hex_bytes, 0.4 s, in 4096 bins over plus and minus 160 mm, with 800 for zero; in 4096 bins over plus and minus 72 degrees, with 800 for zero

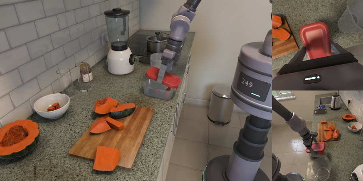R 121 437 878, -24 97 2, 43 9 90, 98. Camera 547, -1 50 86, 100 3 0

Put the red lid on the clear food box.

8098188BA8008008002CE
